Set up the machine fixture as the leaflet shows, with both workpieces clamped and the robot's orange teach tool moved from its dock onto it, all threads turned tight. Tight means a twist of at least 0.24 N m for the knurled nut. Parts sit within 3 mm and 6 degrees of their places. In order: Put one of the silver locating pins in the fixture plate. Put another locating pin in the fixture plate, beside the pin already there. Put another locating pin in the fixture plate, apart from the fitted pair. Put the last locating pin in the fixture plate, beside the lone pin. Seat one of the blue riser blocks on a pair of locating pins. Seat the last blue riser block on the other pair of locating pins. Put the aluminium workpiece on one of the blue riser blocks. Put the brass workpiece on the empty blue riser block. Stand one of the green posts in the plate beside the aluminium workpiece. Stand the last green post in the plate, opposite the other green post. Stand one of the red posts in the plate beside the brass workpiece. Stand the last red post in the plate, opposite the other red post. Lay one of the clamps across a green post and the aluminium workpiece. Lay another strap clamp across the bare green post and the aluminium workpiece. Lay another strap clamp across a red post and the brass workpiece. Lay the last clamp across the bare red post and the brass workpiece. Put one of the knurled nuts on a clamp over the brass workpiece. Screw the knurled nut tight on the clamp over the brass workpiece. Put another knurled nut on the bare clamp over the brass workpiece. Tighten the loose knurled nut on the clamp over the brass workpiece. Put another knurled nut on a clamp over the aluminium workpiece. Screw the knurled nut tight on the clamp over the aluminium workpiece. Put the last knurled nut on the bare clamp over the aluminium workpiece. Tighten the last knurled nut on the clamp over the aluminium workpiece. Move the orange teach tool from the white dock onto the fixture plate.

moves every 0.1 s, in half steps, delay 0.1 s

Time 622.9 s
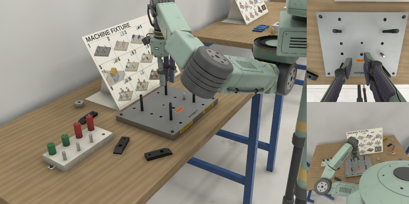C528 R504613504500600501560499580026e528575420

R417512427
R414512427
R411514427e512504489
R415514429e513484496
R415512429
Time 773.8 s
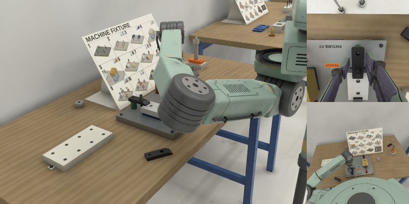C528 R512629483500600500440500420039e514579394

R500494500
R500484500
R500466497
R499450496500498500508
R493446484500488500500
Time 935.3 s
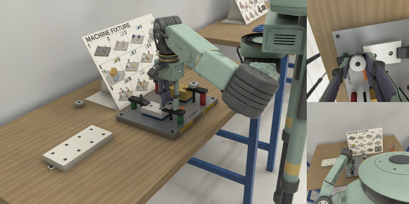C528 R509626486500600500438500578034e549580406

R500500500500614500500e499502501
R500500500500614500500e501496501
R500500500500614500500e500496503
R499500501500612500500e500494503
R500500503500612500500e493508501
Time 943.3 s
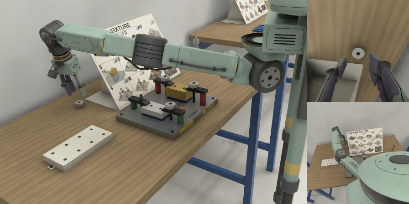C528 R421631530511597520413500549050e495578477

R501526504
R503534506
R503538506
R503534506500500500480
R503526506
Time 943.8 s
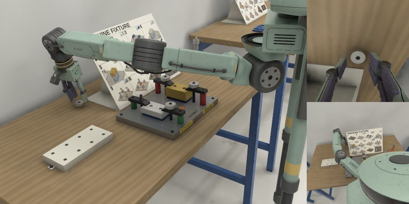C528 R422638531511597520413500549050e494580476

R500516503
R500508500
R500502500
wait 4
R501494499
R503486492
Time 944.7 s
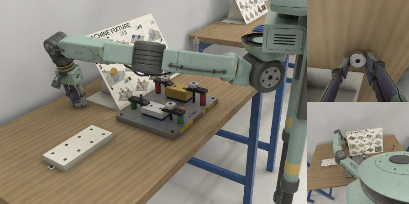C528 R422641532511597520413500549035e494582475

R506482475
R511484454
R516490438
R519496430
R516504438
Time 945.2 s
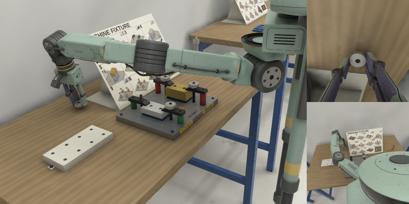C528 R424638523511597520413500549035e496579467

R511512451
R506516472
R503516486
hold
hold
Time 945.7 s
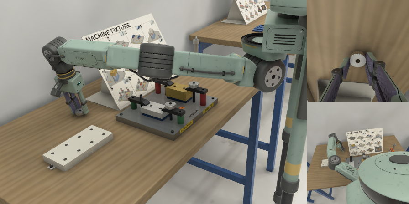C528 R427641513511597520413500549035e499579457

hold
R500500500500500500511
hold
hold
hold
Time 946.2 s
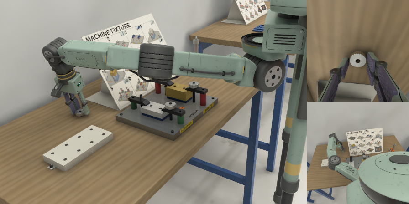C528 R427641513511597520413500549044e499579457

hold
hold
R500500500497500503500
R499500499490500507500
R499502496484500510500
R499502499480500511500
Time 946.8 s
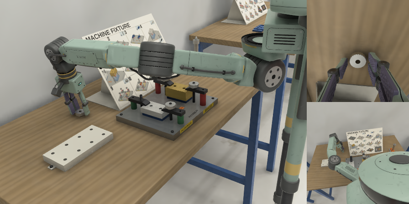C528 R427641512507599514413500549046e500577458

R499504499480500511500
R499504499480500511500
R500504497486500508500
hold
hold
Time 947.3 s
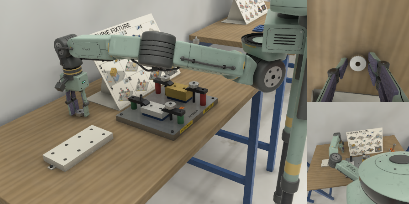C528 R427642512500600500413500549046e500572460

hold
R500500500500500500485
hold
hold
hold
hold
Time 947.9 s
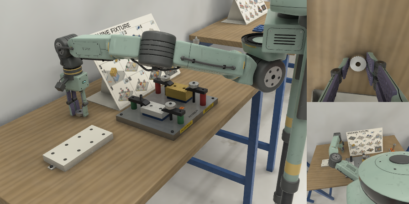C528 R426642512500600500413500549035e501572460

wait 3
R501492501
R506482500500498500500e502498496
R513466499e505502485
R526454495500496500500e509502472
R551450493500492500500e519498454
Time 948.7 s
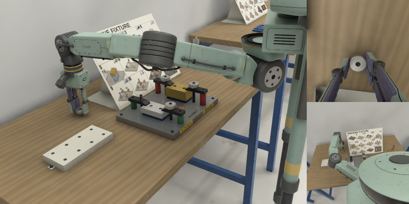C528 R428639512500600500412500548035e501572459

R577450490500488500500e530494438
R591456488500488497500e535498433
R598456487500486497500e540494434
R601460487500486497500e538502439
R602460488500486497500e539494446
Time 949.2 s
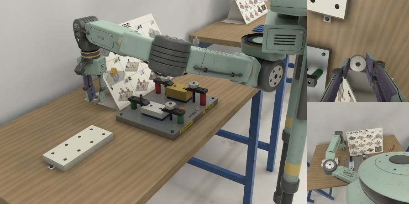C528 R447626509499600500408499539035e509571443

R601462487500484497500e545482452
R602460488500484497500
R595468489500486497500
R585480491500488497500
R567498492502490496500
